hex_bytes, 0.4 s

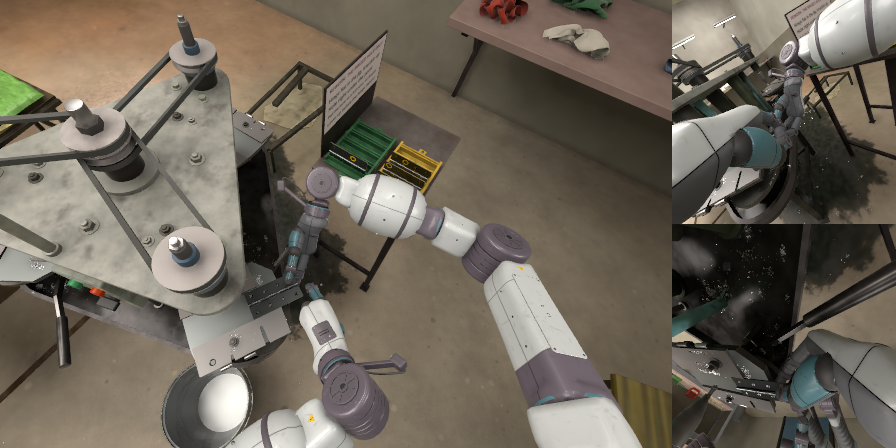R -59 743 240, -25 -3 -97, -1 100 -2, 0, tips 21 50 153, 31 66 154, 6 68 154. L 12 726 132, -11 98 18, 47 21 -86, 0, tips 45 -96 117, 40 -137 149, 7 -50 80. Base. Camera 1461, 7 88 47, 100 -8 0

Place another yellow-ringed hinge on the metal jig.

800800800800800800FFF7E876684180387482D8058338198037BC843800800800FFF800800800800800800800800800800800800
